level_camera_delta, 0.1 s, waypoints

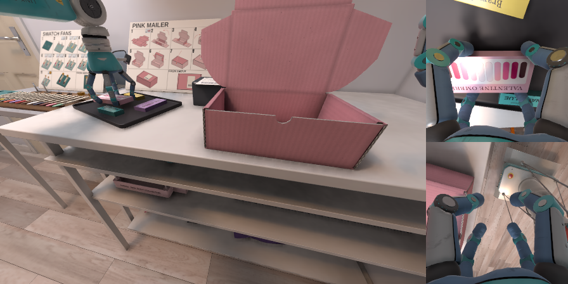R 210 14 109, 0 100 0, -67 0 -75, 46, tips 0 -30 123, 30 0 123, 0 29 123, -30 0 123. L -311 126 461, -1 100 -1, 90 1 44, 76, tips 0 45 123, 44 0 123, 0 -45 123, -44 0 123. Base. Head 12 32. Camera 953, 0 54 84, 100 0 0

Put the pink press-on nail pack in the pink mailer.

R500500499500498500501i500500500m500500500r499500501 L517441489500523500485t500487498i476501496m500522496r522501497 B501500500 E498500
